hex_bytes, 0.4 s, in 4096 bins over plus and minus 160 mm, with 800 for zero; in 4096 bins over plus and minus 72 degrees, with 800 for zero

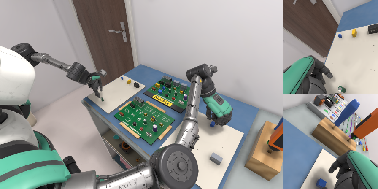R 258 486 376, -1 100 0, 71 0 -70, 21, tips 15 21 124, 15 71 125, 7 44 74, -10 40 66, -21 39 59. L -278 468 601, 0 100 1, -1 1 -100, 22, tips 15 -20 124, 15 -72 125, 6 -43 74, -10 -40 66, -22 -39 59. Base. Camera 551, -6 64 76, 100 10 0

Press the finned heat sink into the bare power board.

800800800800800800C738008008008008008008008008008008008008008008007E67F386F80580B46BDB88017CF7F48028397EC8018017F18008007F380A8007F2804800800
